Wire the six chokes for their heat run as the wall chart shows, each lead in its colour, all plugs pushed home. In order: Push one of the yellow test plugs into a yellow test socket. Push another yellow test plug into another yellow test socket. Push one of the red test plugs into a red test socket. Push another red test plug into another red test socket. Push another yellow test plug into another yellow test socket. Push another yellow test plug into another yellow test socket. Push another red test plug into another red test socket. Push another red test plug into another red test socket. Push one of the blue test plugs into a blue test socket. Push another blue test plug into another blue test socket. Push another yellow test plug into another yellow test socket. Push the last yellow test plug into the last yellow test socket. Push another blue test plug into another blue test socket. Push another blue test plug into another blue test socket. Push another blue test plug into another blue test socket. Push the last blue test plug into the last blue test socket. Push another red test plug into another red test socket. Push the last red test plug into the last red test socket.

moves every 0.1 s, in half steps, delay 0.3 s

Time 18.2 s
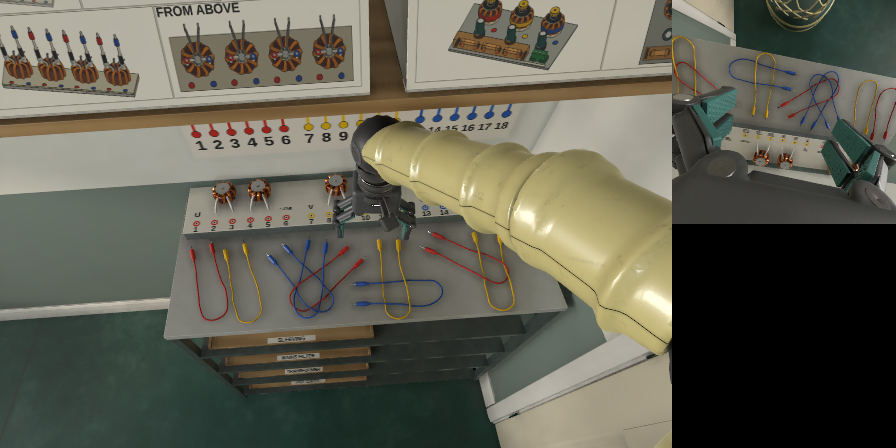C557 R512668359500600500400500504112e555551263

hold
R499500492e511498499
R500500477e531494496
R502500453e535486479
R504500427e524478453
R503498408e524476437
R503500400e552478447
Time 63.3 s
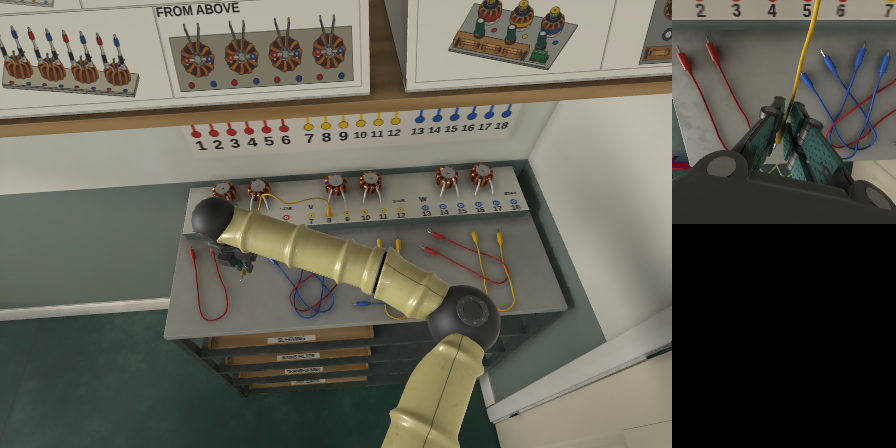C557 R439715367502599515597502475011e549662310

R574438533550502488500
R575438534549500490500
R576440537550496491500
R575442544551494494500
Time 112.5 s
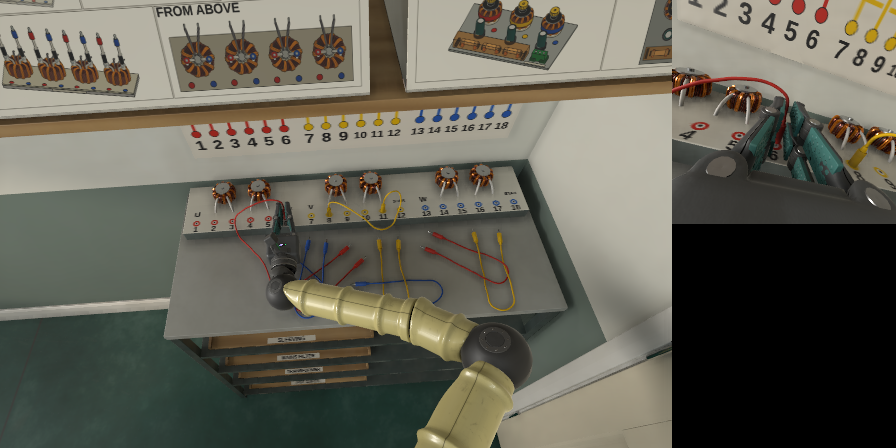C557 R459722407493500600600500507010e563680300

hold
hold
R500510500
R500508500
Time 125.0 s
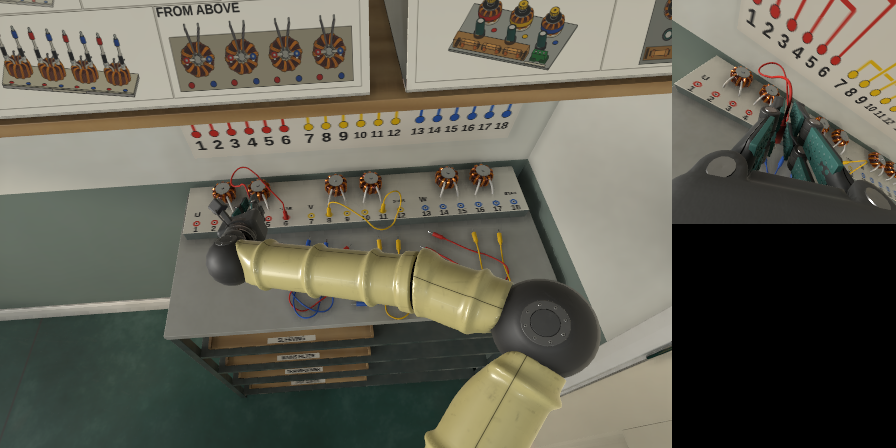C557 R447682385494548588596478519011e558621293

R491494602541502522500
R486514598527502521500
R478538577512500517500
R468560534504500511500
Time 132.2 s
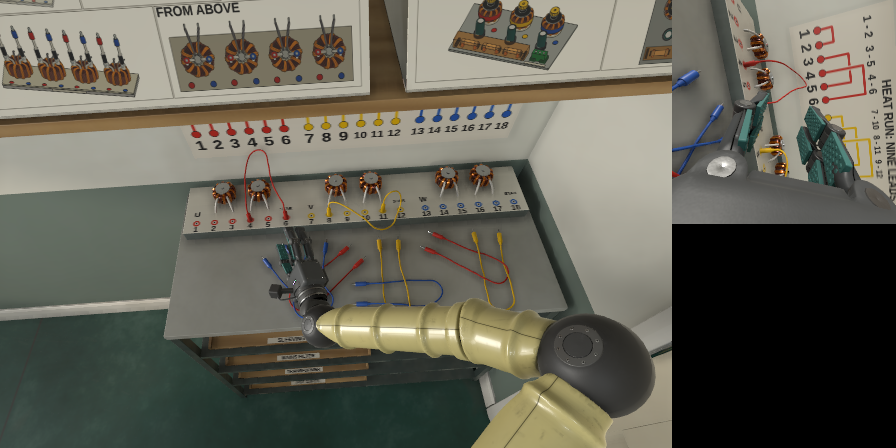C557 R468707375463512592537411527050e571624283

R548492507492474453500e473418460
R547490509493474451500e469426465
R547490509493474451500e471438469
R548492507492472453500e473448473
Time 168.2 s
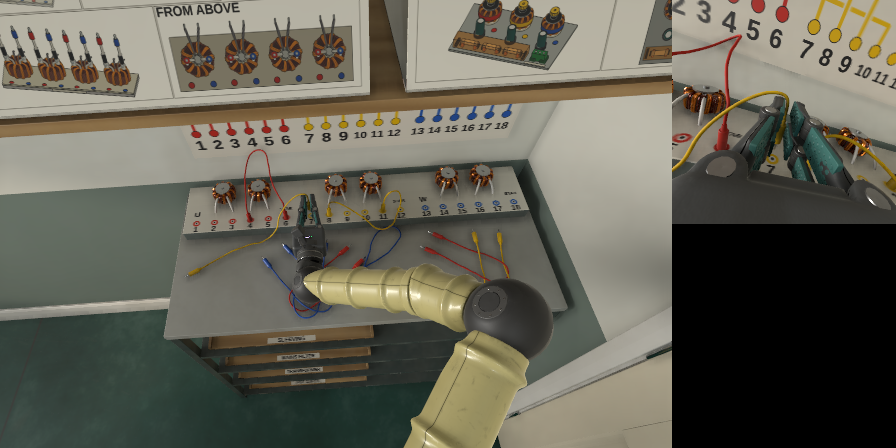C557 R475717409494500600600500506011e555639302

R502506494
R502506494
R501508496
R500508497
R500510500
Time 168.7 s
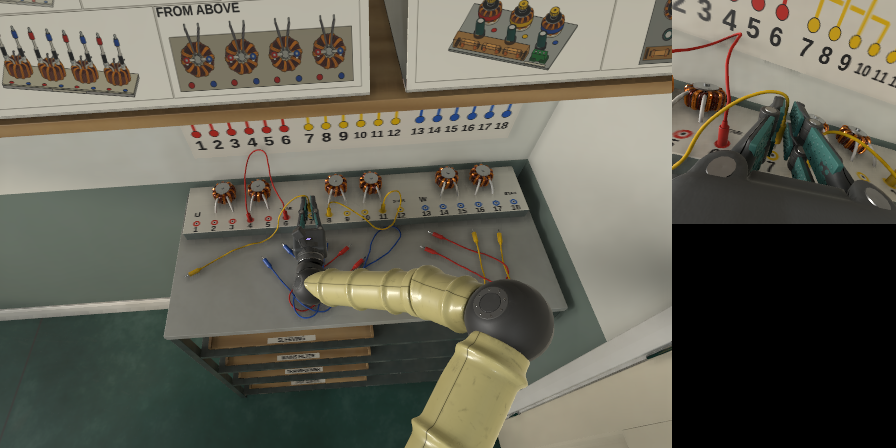C557 R475718408494500600600500506011e556639302

R500510500
R500510500
R498510499
R498512499
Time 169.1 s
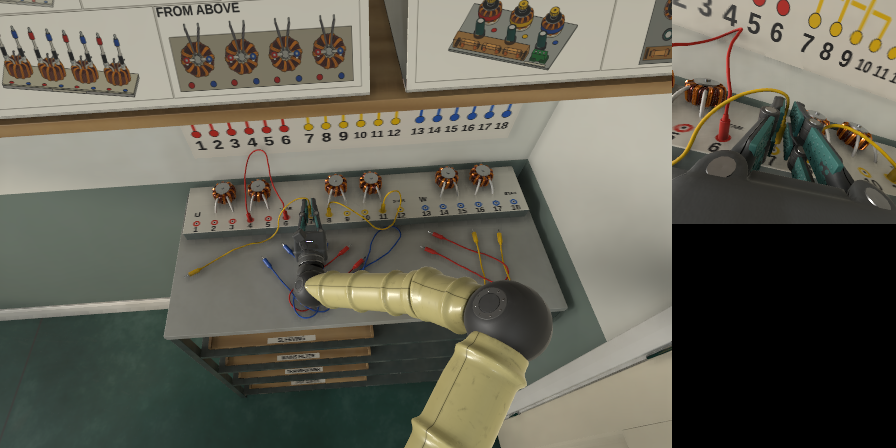C557 R475720407494500600600500506011e556640302

R498514499
R498516499
R498516499
R500518500
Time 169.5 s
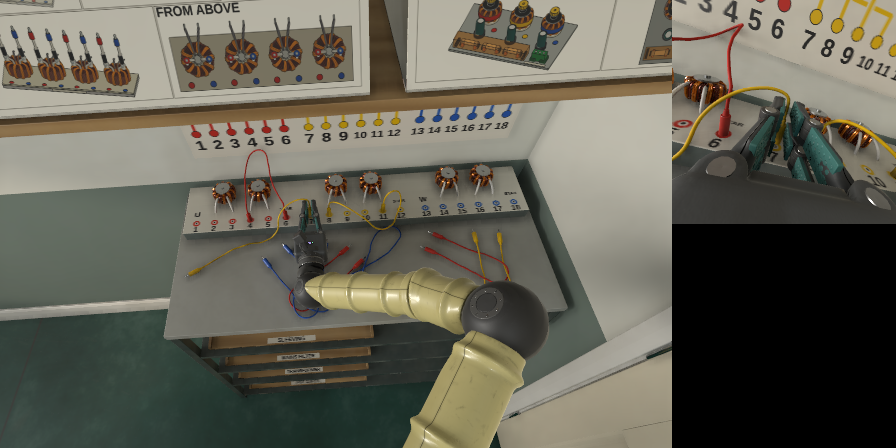C557 R475722407494499600600500506011e556642303

R500520500
R500516500
hold
R500512500
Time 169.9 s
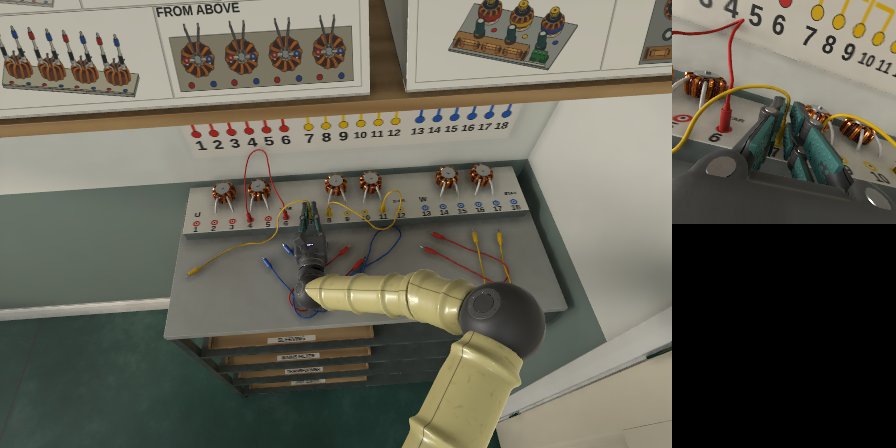C557 R475724407494498600600500506011e555644303

R500508500
R500506500
hold
hold
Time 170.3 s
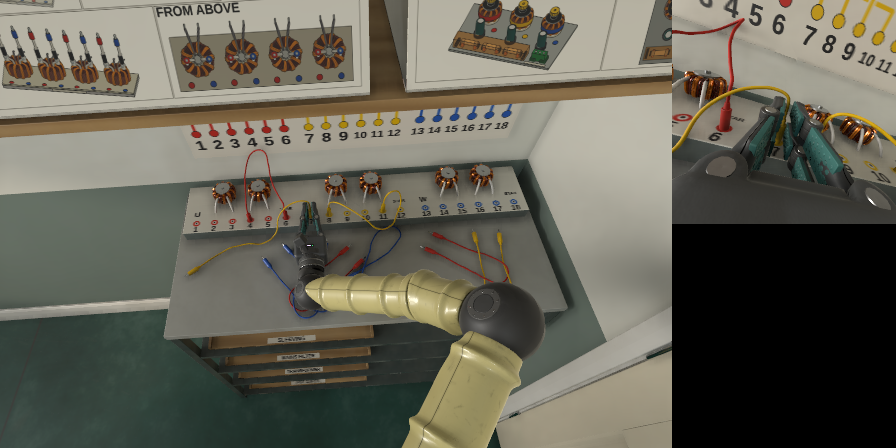C557 R475724407494498600600500506011e555645303

R500500500500500500500
hold
hold
hold
R499500502500500500539
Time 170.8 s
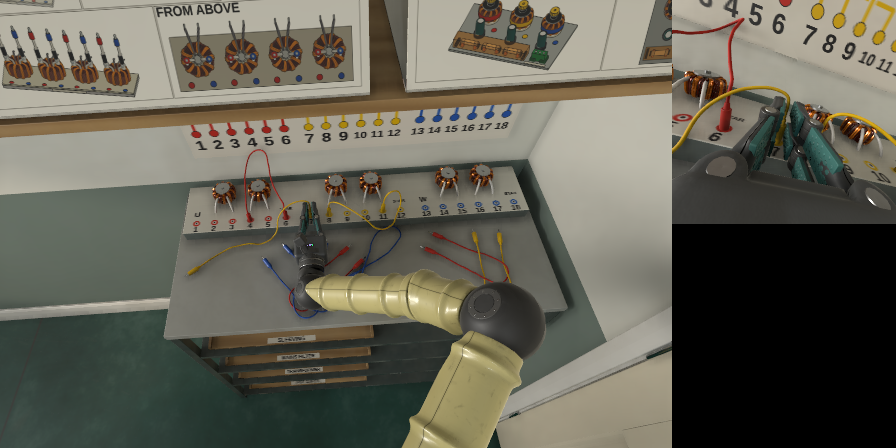C557 R475724407494498600600500506011e555644303

hold
hold
hold
hold
hold
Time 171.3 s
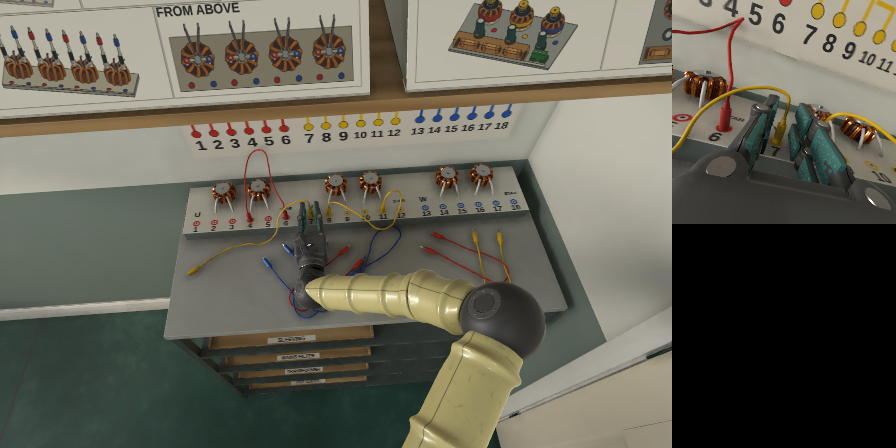C557 R475724408494498600600500506037e555644303

R500500497
R501498480497500500500
R502492458
R504480427
R505470400e536470464
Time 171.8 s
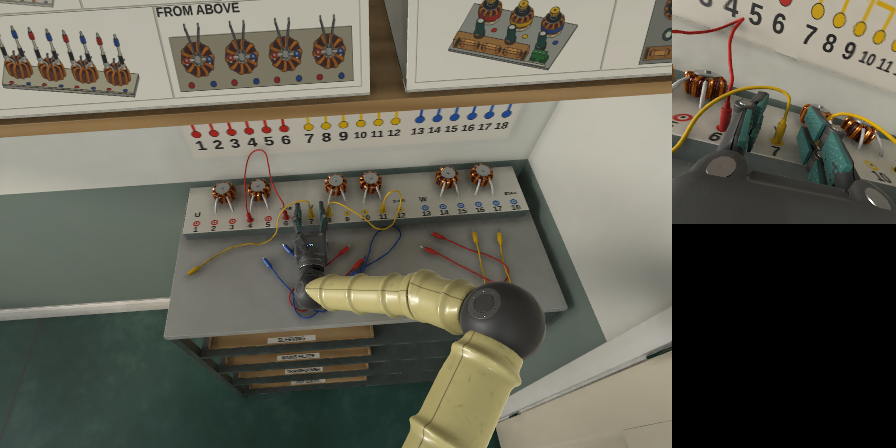C557 R475724407494499600600500506050e555644303

R504462386
R497456391498500499500
R478450419491502505500
R456446450480506512500e490446487
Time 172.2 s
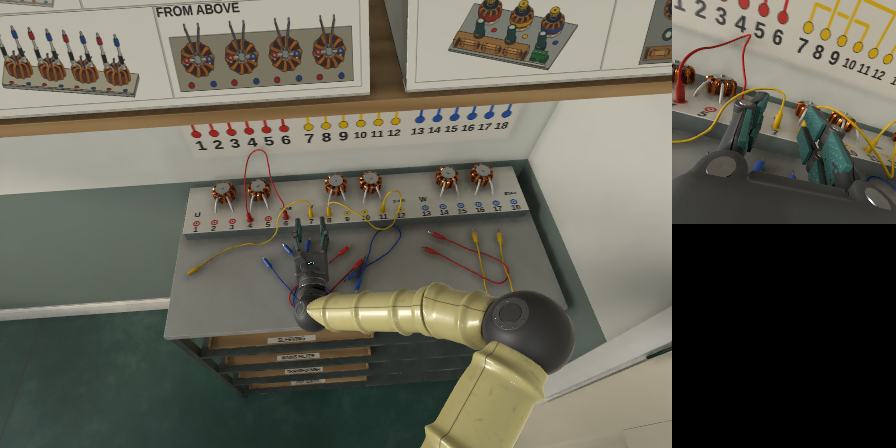C557 R477719389494500600600500506050e562640298

R437456473468512515500
R427468486460518519500
R425480495455522521500
R427488499455526518500
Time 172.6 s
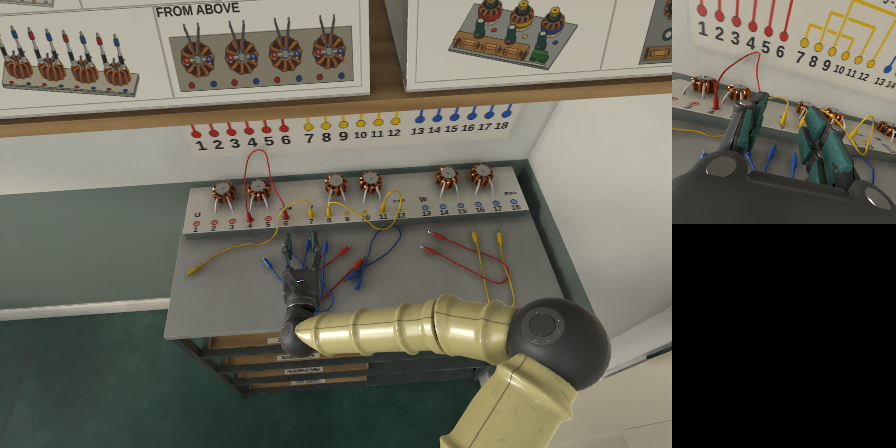C557 R473710375495507600600505505050e566631291

R423494500454526517500e419460535
R420498501454526517500
R419504502454526517500
R421510504454524517500
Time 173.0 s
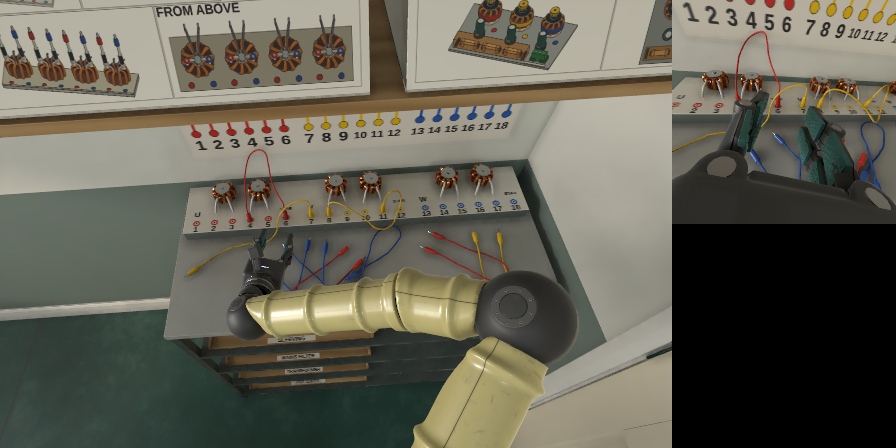C557 R455705373509542590597518482050e553621296

R419512505452520518500
R418514504453520521500
R421518504454518522500
R424524506455518525500
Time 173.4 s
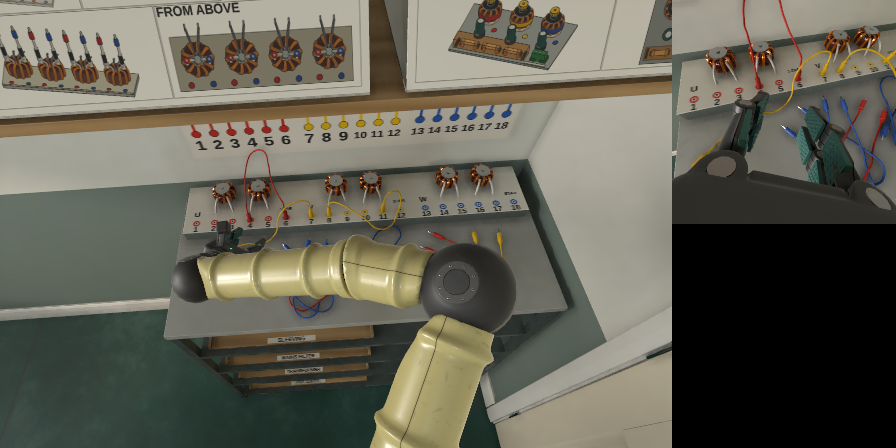C557 R438706373516571568589519459050e536617304

R427528506455520525500
R429530505456520524500
R429538505457522519500
R431548507459522516500
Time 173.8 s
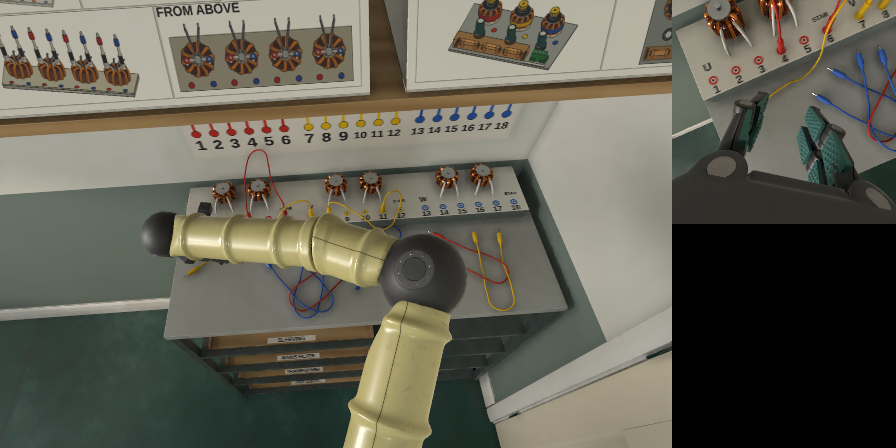C557 R421710374510592537579515440050e525625312

R438562507471516510500
R451566507483510505500
R473552502
R490532500
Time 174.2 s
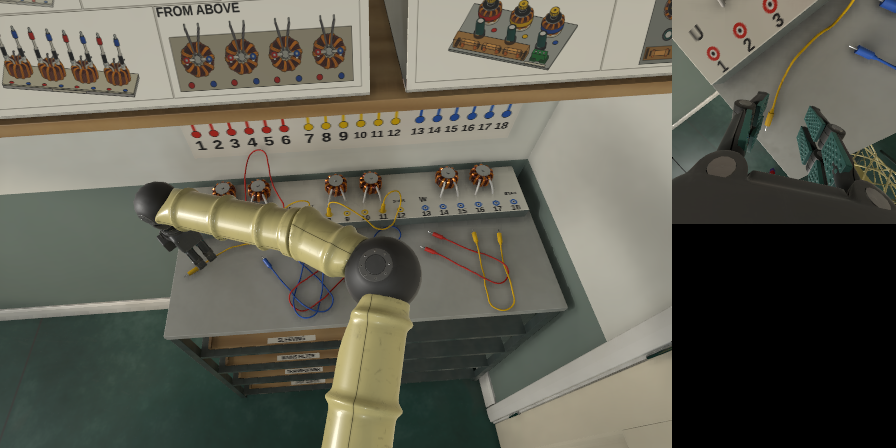C557 R406719376501600505567503426050e513639320

R500514500
hold
hold
hold
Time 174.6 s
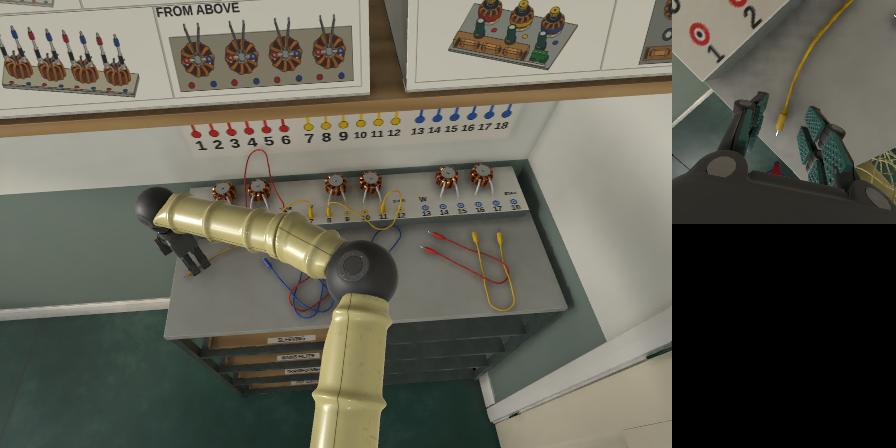C557 R401729376500600500565500424050e505647323

hold
hold
R503500500e504508501
hold
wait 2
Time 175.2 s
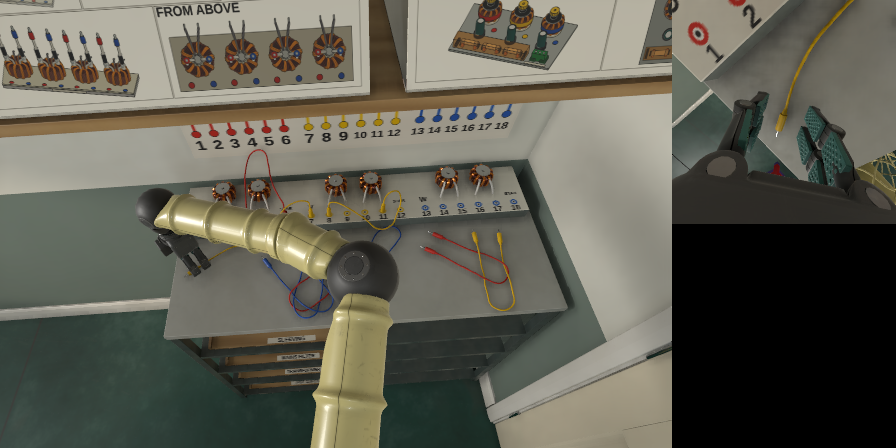C557 R401729376500600501565500424050e506648323

hold
R500518500500502500480
R501534498497504500500
R500538500
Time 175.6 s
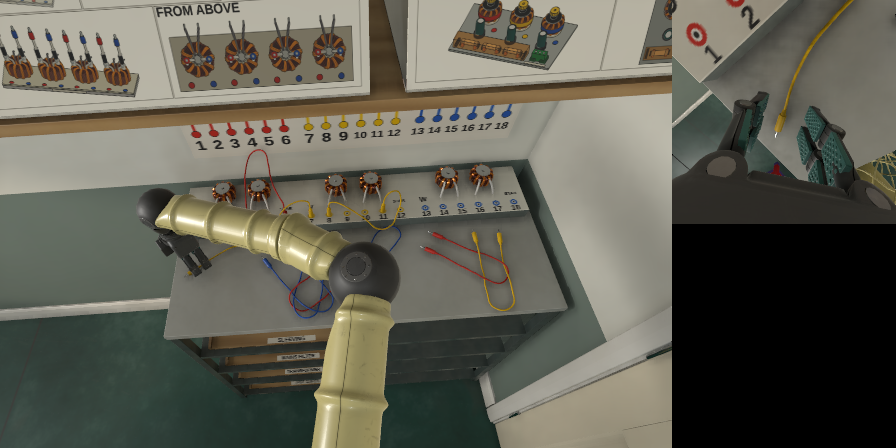C557 R401730376500600501565500424050e506649323

R500528500
R501514498
hold
R500502500
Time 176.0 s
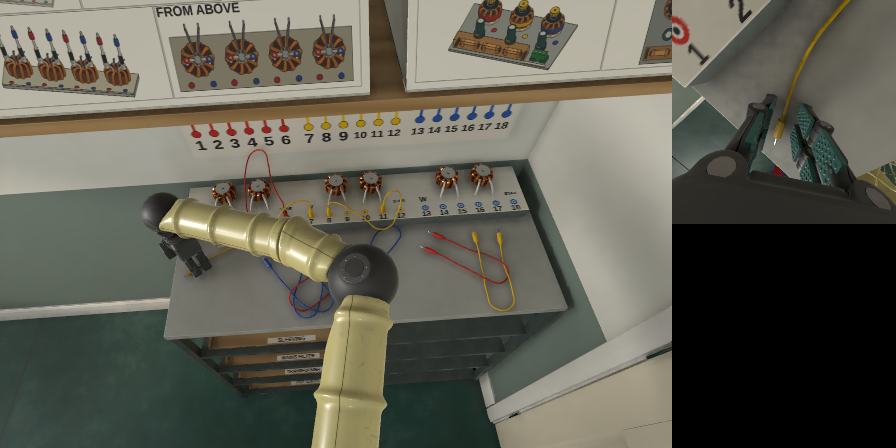C557 R401735376500600499563499423030e506652324

hold
hold
R500502500500500500478
hold
hold
